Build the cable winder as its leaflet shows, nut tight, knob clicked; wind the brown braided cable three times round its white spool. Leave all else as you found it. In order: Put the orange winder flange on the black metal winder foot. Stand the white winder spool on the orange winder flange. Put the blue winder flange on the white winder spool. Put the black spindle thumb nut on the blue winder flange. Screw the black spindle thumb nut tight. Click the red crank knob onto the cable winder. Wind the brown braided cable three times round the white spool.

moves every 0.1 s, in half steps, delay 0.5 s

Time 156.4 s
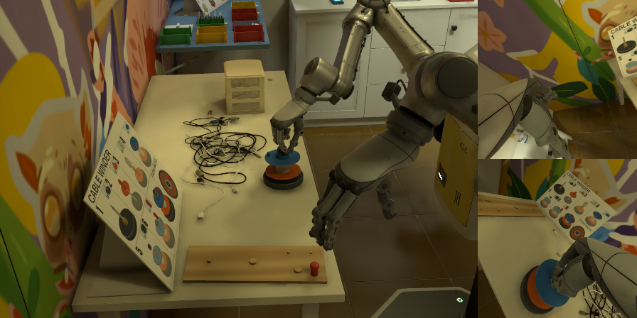C530 R529683573500600500409500458000t518545631i520555632m507548572r489545564e601601652 L538619403500600500590500543104t509510633i525388635m506387635r489387631e623611371

R502502497t498486502i498517503m500499505r500499505e495446465
R503500495t497481501i497524503m500500508r500497510e496446463
R501498494500500500500t497483500i497524502m500499510r500499508e495468474
R498498496i496520501m500500508r500499506
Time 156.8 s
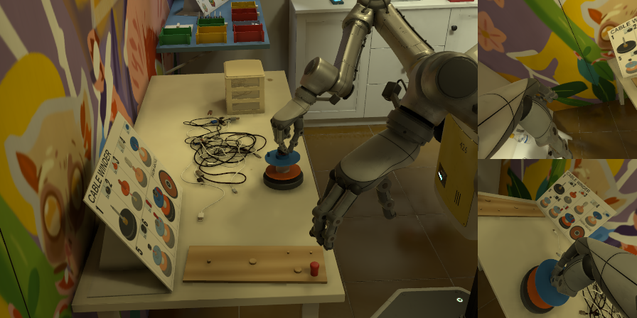C530 R529683573500600500409500458000t517543632i520557633m507548568r489547560e601601652 L538618403499600500590500543104t509510633i525388635m506387635r489387631e623611371

R499498497t499496500i498507500r500499503
R499498497t500499500i499500500
R497498498i501497500
R497498498t500501501i501496500r500500501e489510503
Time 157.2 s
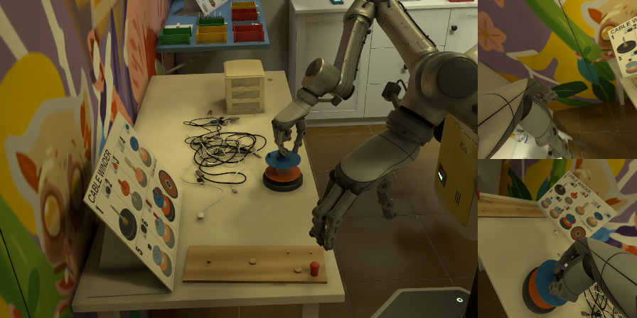C530 R530683571500600500409500458021t514525634i517576636m507548575r489544568e600592646 L538619403500600500590500543104t509510633i525388635m506387635r489387631e623611371

R497498498e490514506
R497500501t500501500
hold
R500498504500486500500e504510509
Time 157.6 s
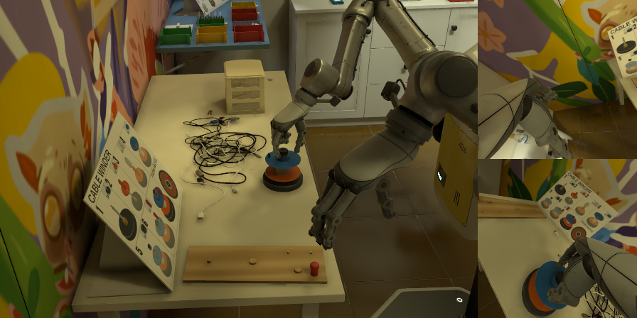C530 R529683570500600500409500458028t514521634i515583636m507547580r489543571e599592646 L538618403500600500590500543104t509510633i525388635m506387635r489387631e623611371

R498498511500466500500e510516515
R495498516500454500500e509510512
R494498515500450500500e502502504
R494498515499450502500e497502501
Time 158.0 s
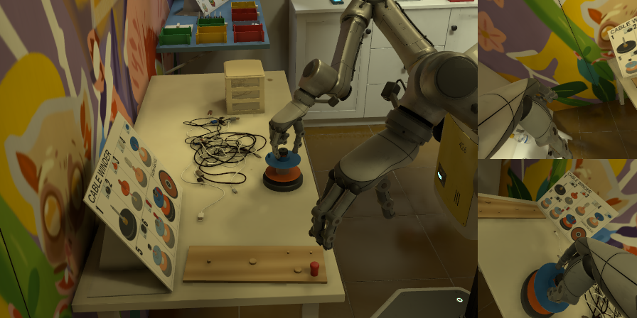C530 R528683570500600500409500458025t514522634i516580636m507547580r489543572e598593646 L538619403500600500590500543104t509510633i525388635m506387635r489387631e623611371

R495498513499452502500e491516504
R495498513502454501500e484530511
R497500512502458501500
R500498507500472500500
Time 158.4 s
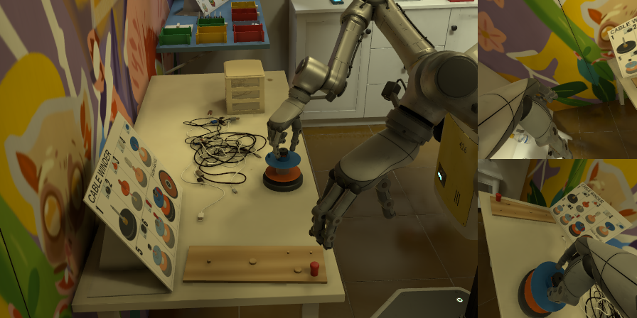C530 R527683572501600500426500433025t514522634i516579636m507547580r489543572e600595649 L538618403499600500590500543104t509510633i525388635m506387635r489387631e623611371

hold
R503498499501496498500
hold
R502500501500500500500
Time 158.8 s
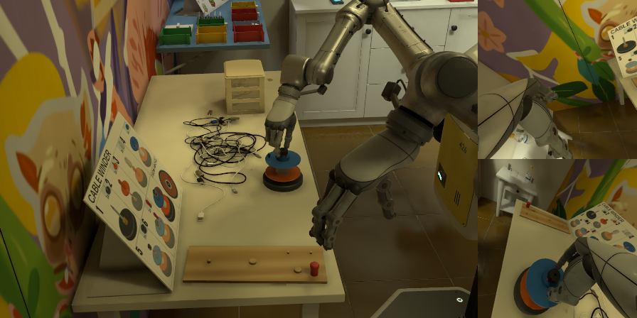C530 R525683575499600500452500412025t514522634i516579636m507547580r489543572e598600651 L538618403499600500590500543104t509510633i525388635m506387635r489387631e623611371

hold
hold
hold
hold
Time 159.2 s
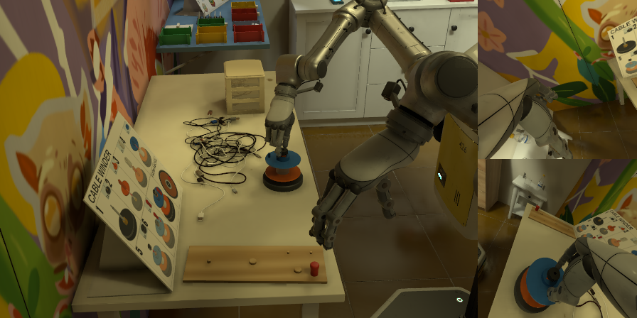C530 R525683575500600500457500410025t514522634i516579636m507547580r489543572e597601651 L538618403500600500590500543104t509510633i525388635m506387635r489387631e623611371

hold
R501498498
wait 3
R500498496t500502500i500497500
R498500492t501505500i500493500
R499500495t501508501i500490500
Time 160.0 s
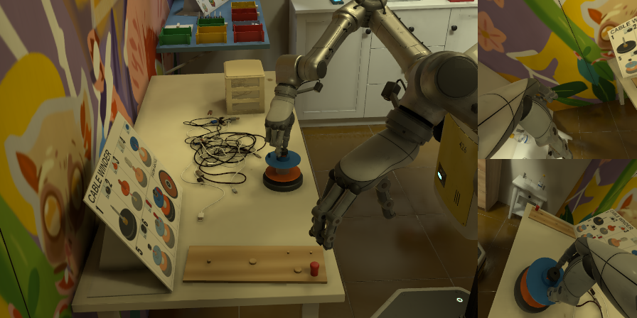C530 R525683575500600500457500410025t514522634i516579636m507547580r489543572e597601651 L538618403500600500590500543104t509510633i525388635m506387635r489387631e623611371

Rt502510501i500489500
Rt502510500i501489500
Rt502511500i501494500
Rt500503499i500496499
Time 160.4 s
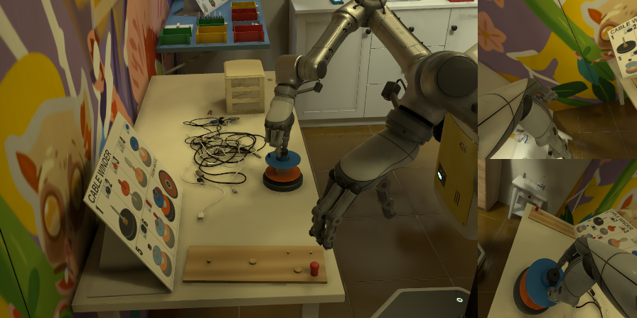C530 R525683574500600500457500410022t514523634i516577636m507547580r489543572e596601650 L538618403500600500590500543104t509510633i525388635m506387635r489387631e623611371

Rt501507498i501492497m500500498r500500498
Rt501511495i502487495m500500496r500500497
Rt501512496r500500497
Rt501514496i502486496m500500497r500500497
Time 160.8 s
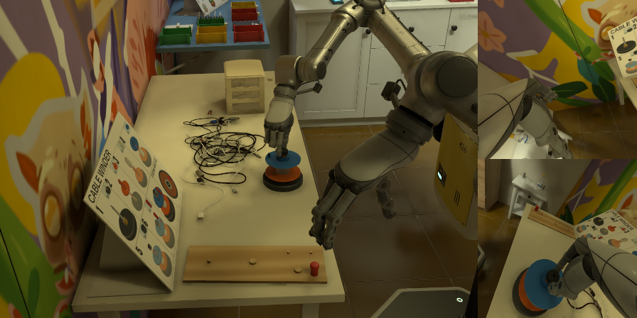C530 R524683574500600500457500410010t515531636i517568637m507547580r489543572e596601650 L538618403500600500590500543104t509510633i525388635m506387635r489387631e623611371

Rt501514497m500500497r500500497
Rt501514497m500500497r500500497
Rt501513497m500500497r500501497
Rt501510497i502490497r500500498
Rt500503499i500496499m500500501r500500501
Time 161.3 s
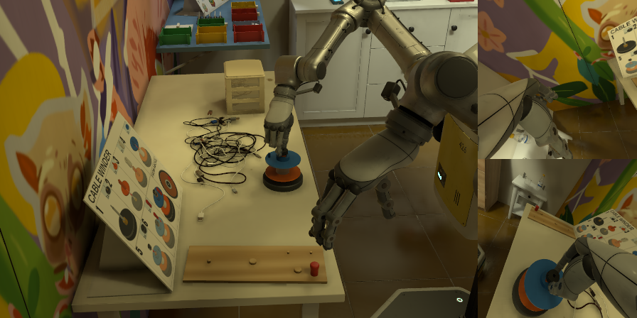C530 R524683574500600500457500410010t515531634i517567635m507548577r489543569e596601650 L538619403500600500590500543104t509510633i525388635m506387635r489387631e623611371

Rt500499500i500501500
hold
Rt500499500i500501500
hold
